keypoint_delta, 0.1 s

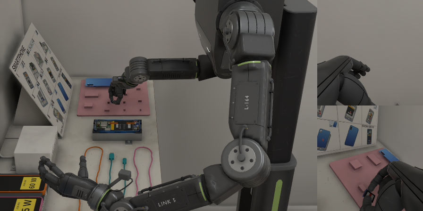R -137 912 1687, -23 97 -8, -45 -3 89, 4, tips 14 26 91, 16 48 92, 5 38 55, -8 34 49, -18 34 45. L -203 722 1039, -43 -17 89, 86 23 46, 81, tips 13 10 103, 18 -89 104, 3 -89 105, -11 -90 102, -24 -88 86. Base. Camera 971, 1 48 88, 100 -3 0

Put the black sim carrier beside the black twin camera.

R495500478509500494507501482t501504498i501496498m500500500r500500500l500500500 L500500500 B500500500
